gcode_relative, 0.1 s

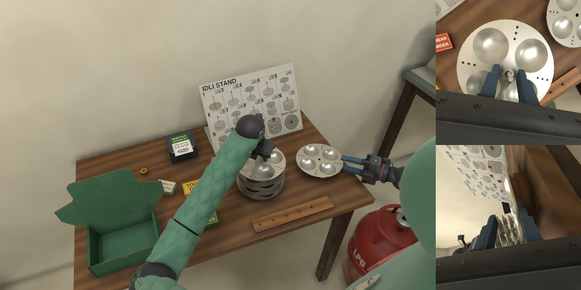R 549 -528 53, 91 40 -13, -11 -5 -99, 39. L 692 -233 164, 16 -32 -93, -89 -46 0, 30. Base. Camera 100 246 991, 63 -33 -71, -54 -83 -9

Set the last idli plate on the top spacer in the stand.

T1 G91 G1 X2.2 Y0.8 Z-0.4
